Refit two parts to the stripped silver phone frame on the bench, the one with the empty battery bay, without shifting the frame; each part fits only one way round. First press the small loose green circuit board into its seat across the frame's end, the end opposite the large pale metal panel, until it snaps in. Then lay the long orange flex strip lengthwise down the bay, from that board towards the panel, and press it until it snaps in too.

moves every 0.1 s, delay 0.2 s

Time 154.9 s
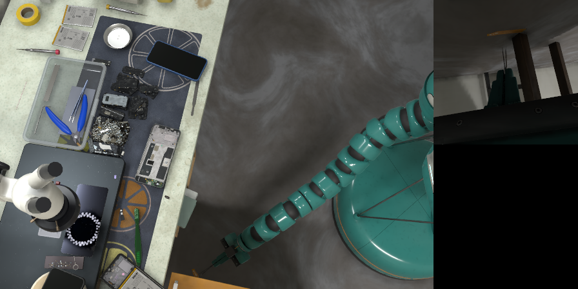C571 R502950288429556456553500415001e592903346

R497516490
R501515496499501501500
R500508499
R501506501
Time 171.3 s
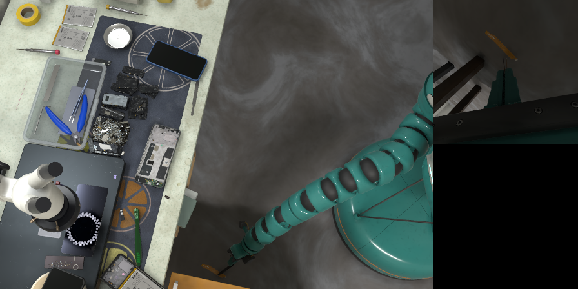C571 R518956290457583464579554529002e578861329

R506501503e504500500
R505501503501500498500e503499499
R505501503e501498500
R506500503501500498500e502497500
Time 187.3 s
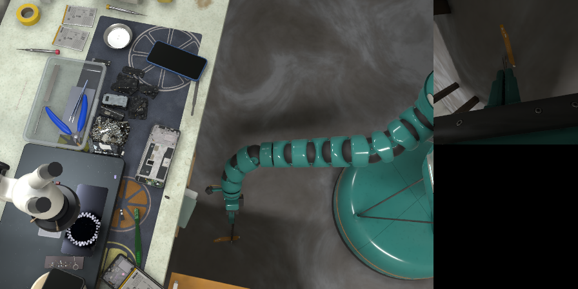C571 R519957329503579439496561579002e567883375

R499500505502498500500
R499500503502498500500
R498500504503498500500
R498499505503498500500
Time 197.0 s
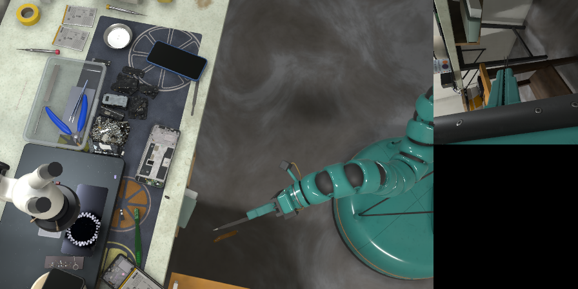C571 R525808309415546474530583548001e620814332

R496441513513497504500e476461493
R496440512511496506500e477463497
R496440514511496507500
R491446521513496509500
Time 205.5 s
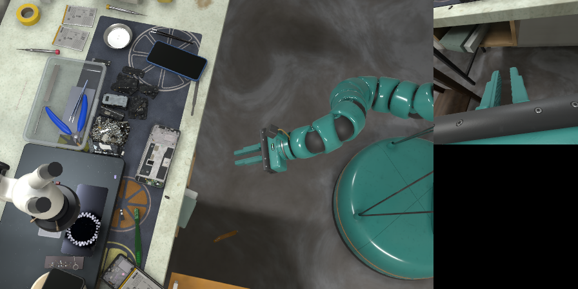C571 R517806340416553492491500600016e593801386

R510550476500495497500
R509551479500495497500
R508554483501496498500
R507553484500496498500
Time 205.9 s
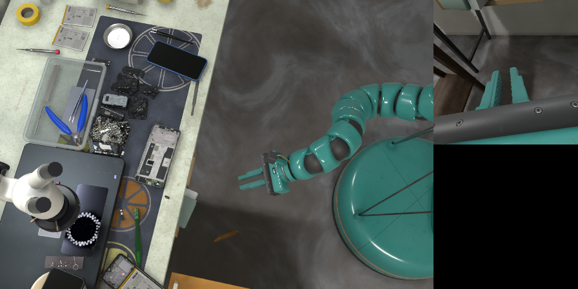C571 R520828330419557487484500599016e598814381

R507554487500496498500
R505555491500497498500
R504554492500498499500
R503555495501498498500
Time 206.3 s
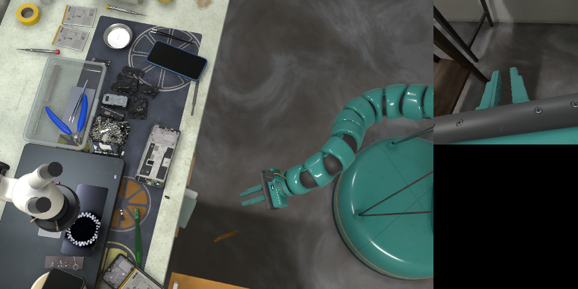C571 R523851324422560483479500598016e604825380

R503553495
R501552496500498499500
R501551497500498499500
R500548498500498499500
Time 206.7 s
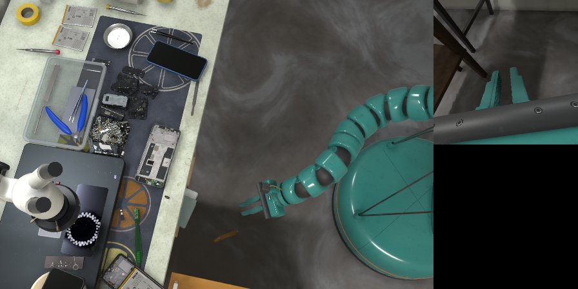C571 R523874322424562481476500597016e608836377

R501546498500498499500
R500540498
R500534499500499500500
R500520499
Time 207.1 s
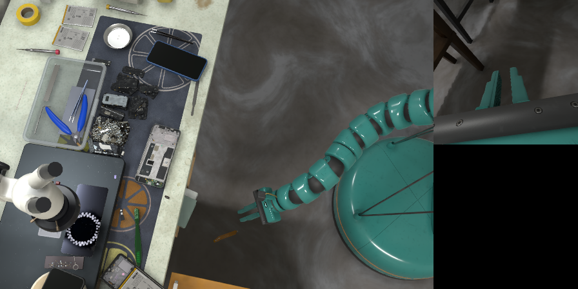C571 R523893321425563479473500596016e611844373

R500505499
hold
hold
hold
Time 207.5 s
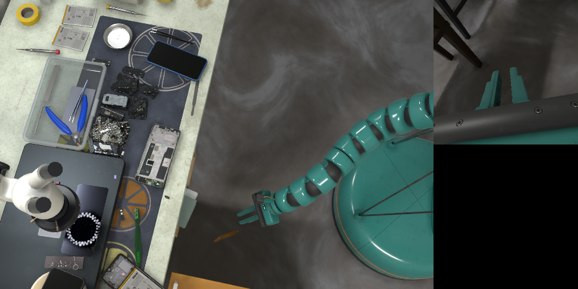C571 R523899321425563479473500596016e612846371

hold
hold
R499500501
R499500502
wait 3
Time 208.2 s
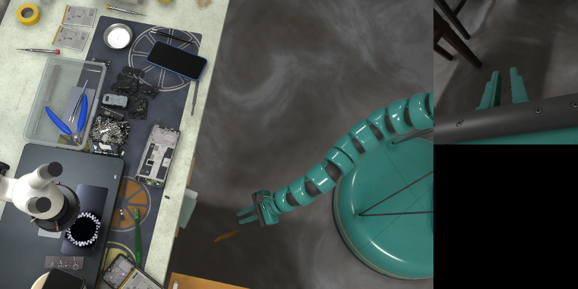C571 R523899322425563479473500596016e611846371

R500501499
R500505499e501507499
R501510500e501513500
R501516500e500518501
R500521500e500521501
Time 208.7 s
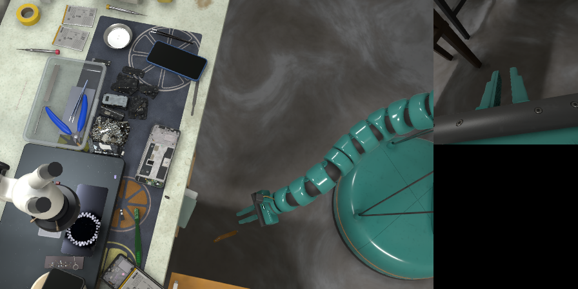C571 R523901321425563479473500596016e612849371

R500526500e500524499
R501528500e501525498
R501525500e501524499
R501521499e500522500
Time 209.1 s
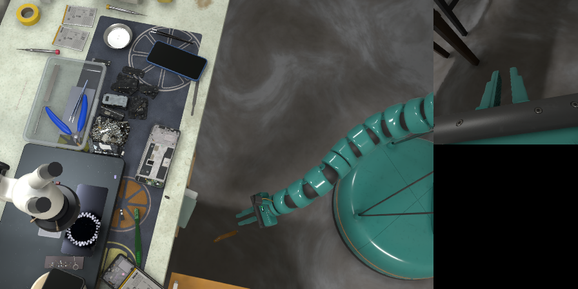C571 R523910322425563479473500596016e612859371

R500520500e500522501
R500521500e500523500
R500521499e500522500
R500522500e500522500
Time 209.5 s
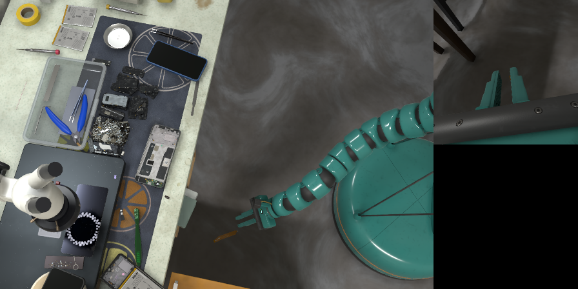C571 R523920322425563479473500596016e612868371

R500522500e500522500
R500521500e500522500
R500520500e500522501
R500522500e500522500
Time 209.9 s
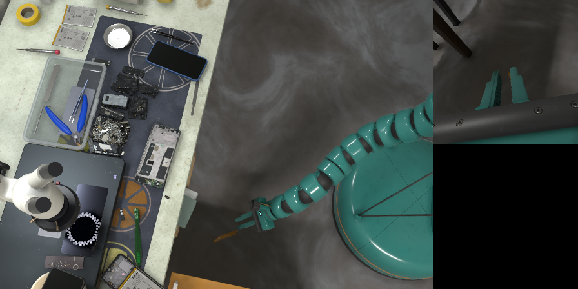C571 R523930322425563479473500596016e612878370

R500522500e500522500
R501521500e500522500
R501520500e500522501
R500519499e500522501
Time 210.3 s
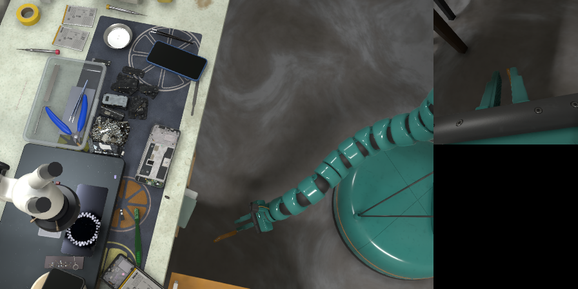C571 R523939322425563479473500596016e612887371

R500514499e499520502
R500509500e499512502
R500504501
hold
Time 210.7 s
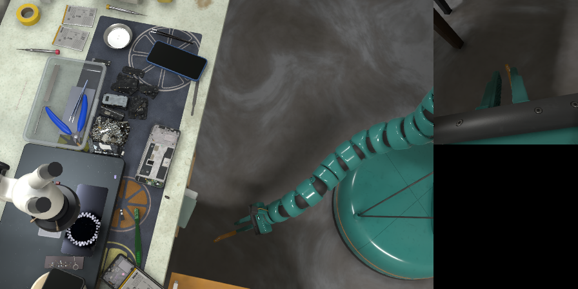C571 R523946321425563479473500596016e612895371

hold
hold
hold
hold
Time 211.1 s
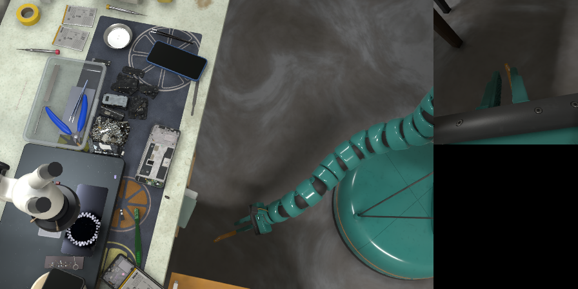C571 R523947321425563479473500596016e612894371

hold
Re497493501
hold
Re496490500
R501499499
Re497490499
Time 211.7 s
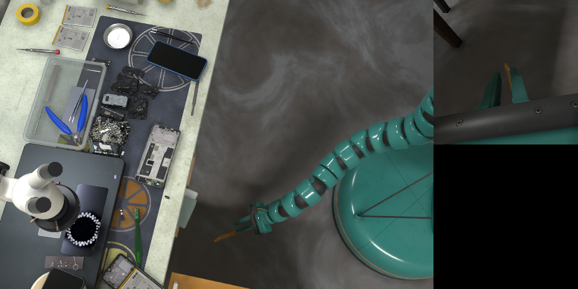C571 R523947322425563479473500596016e610892372

hold
Re498492498
Re498491497
hold
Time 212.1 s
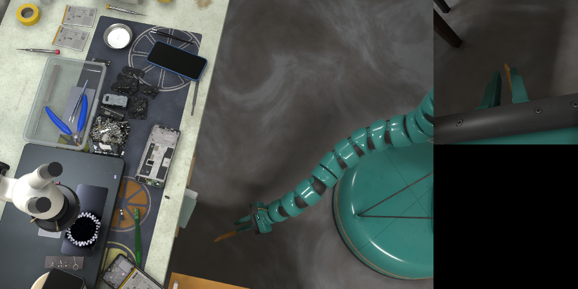C571 R523947322425563479473500596016e610889372

Re499494497
R500500500
Re498493497
hold
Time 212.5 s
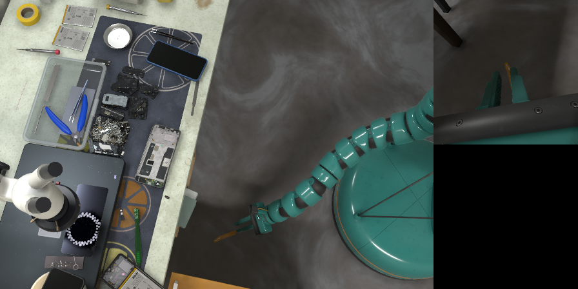C571 R523947322425563479473500596016e609886371

Re498493498
hold
R500500499500500500510e498496498
R499505500500500500500e500501496
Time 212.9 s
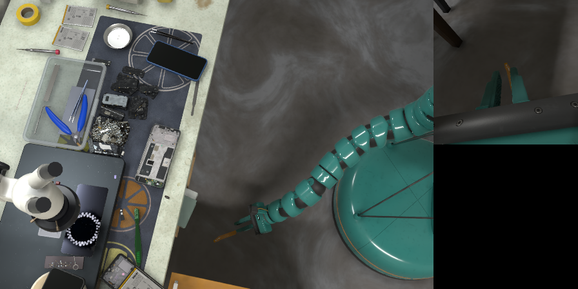C571 R523947321425563479473500596016e608883370

R499508500500499501500e503507494
R499511499e507510490
R499512500500500502500e508511488
R499512500e510512486
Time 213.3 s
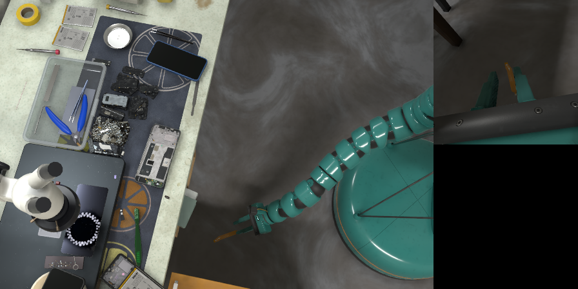C571 R522950322425562478472500596026e609885368

R498511501500499502500e513511480
R499512500e512509474
R500514501e509507475
R499512499500500502500e505505477
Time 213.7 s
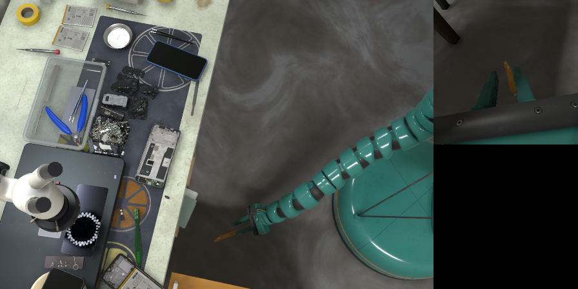C571 R522956322424561477471500596026e614890360

R499512499500499502500e501504480
R499513500500499502500e499503483
R498513500e495502484
R500516500500499501500e491499483
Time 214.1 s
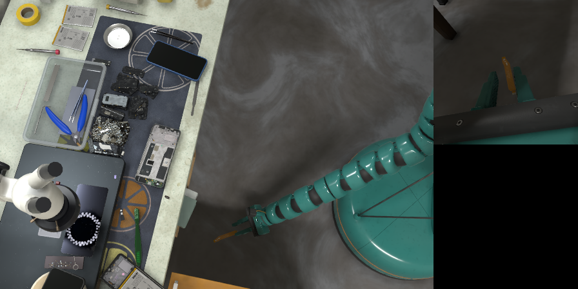C571 R521961322423559476470500595026e614892352

R499515499499499502500e485497483
R499511497499499502500e486496488
Re491499495
R499501501
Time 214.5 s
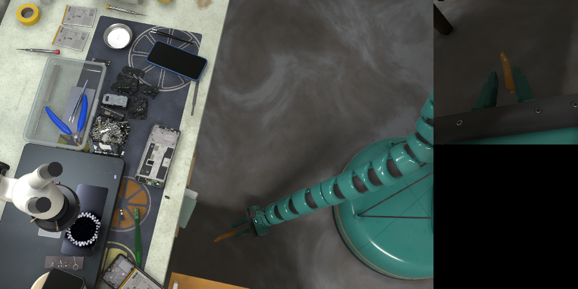C571 R521967321422557474469500595026e609890345

hold
hold
hold
hold
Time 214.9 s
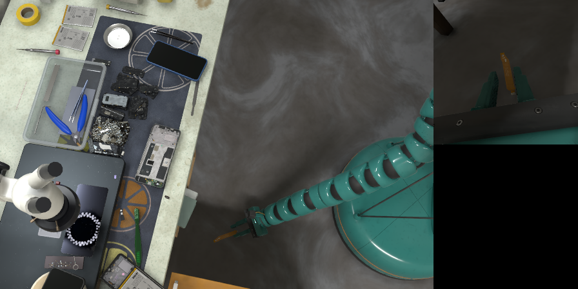C571 R521967321422557474469500595026e609891346

Re504504501
hold
R501500500e506506501
Re505505501
hold
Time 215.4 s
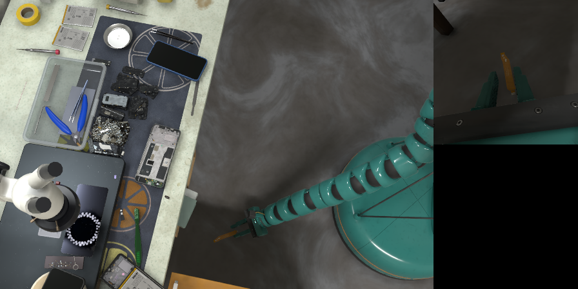C571 R521967321422557474469500595026e610892346

hold
hold
hold
hold
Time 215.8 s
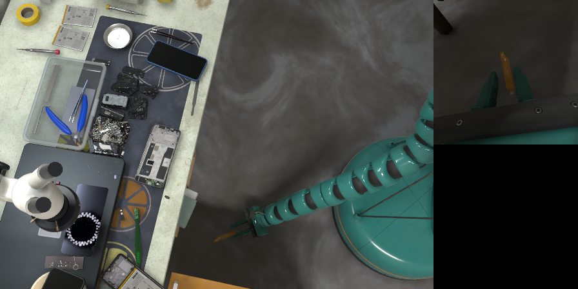C571 R521968321422557474469500595026e611893346

R500500500
R500502500e500503500
R500504500e500506500
R500504500
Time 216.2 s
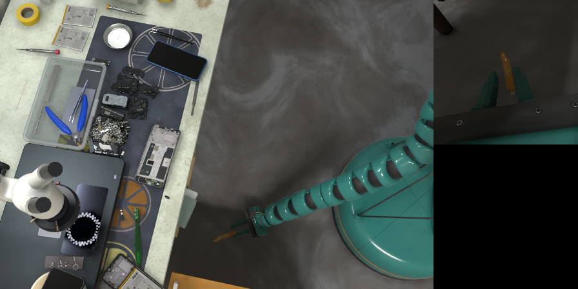C571 R521968321422557474469500595026e611893346

hold
hold
hold
R500500501
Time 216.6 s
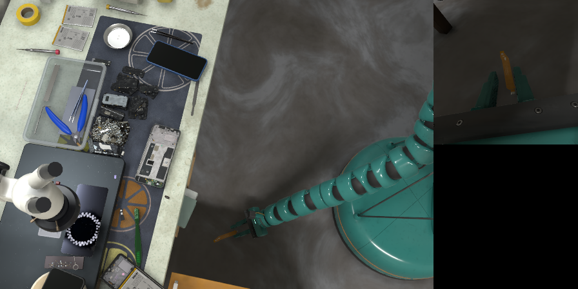C571 R521969321422557474469500595026e611894346

Re499499498
Re497496495
Re495494493
Re494493494
R500500499e493494495
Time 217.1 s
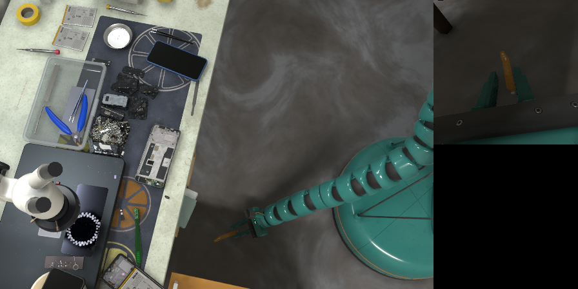C571 R521969321422557474469500595026e610893344

R498504498501499498500e493498501
R498509500502499496500e496506508
R498510502501499497500e497510511
R500509499e497509507
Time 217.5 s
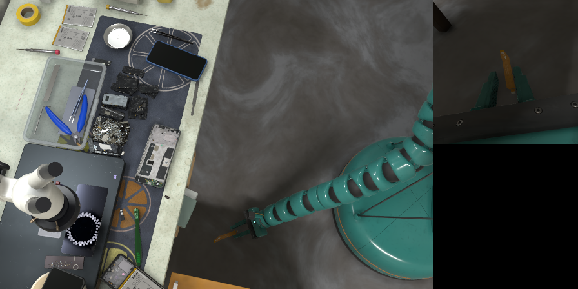C571 R520971321424560475468500595026e607893345

R501509500
R500506500
R500505499
R499504500
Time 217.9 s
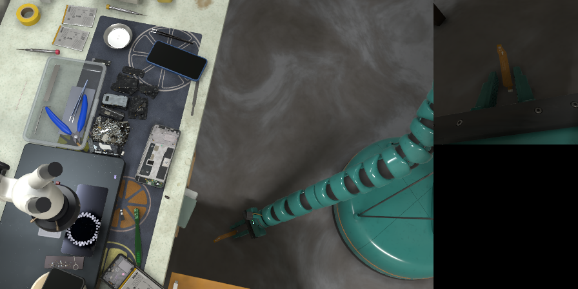C571 R521975321425560474468500595026e606895347

R500504500
R500503500
R501502500
R501501500
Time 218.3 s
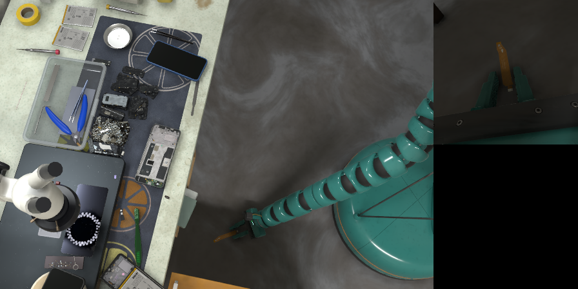C571 R520976321424560474468500595026e604896347

hold
hold
R500500501500500500486
R500501501
hold
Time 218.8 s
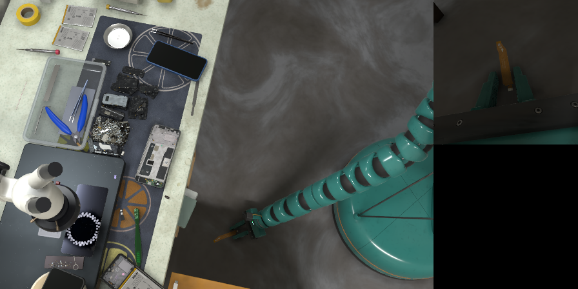C571 R520977321424560474468500595026e604896347

hold
hold
hold
hold
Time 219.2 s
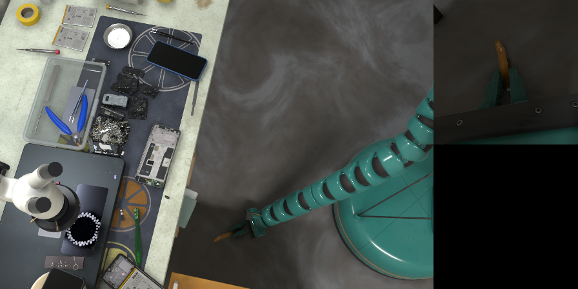C571 R520977321424560474468500595013e604896347

R501501499500500499494
hold
hold
R503503497
hold
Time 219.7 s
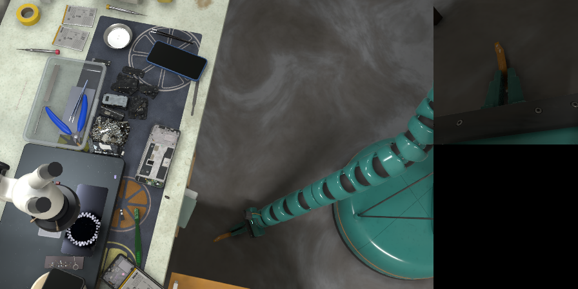C571 R520976321424560474468500595005e604896347

hold
hold
hold
R501499499501499500509
R501496499
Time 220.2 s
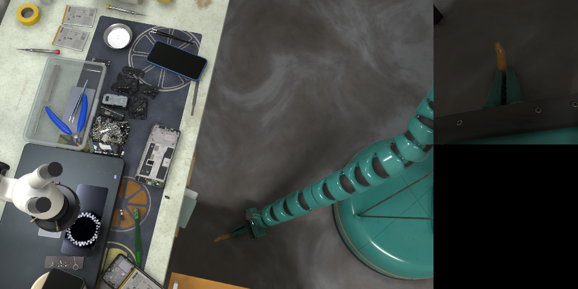C571 R520976321424560474468500595005e604896347

R501495499
R500495500500500499500
R503496502501500497500e498489494
R507498504502501495500e496483489
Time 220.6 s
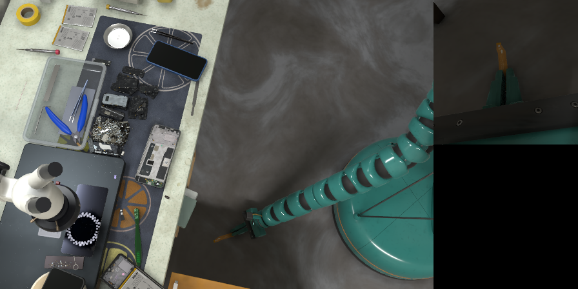C571 R520975321425561474467500594014e605895346

R509499506502502493500e492480488
R508501504502501493500e488480491
R505501502502500495500e487486494
R502501501501500497500e492493498
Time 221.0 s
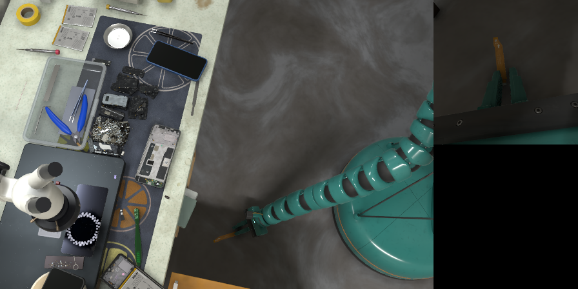C571 R524975323430567477469500595014e602887342

R500500499
hold
hold
hold
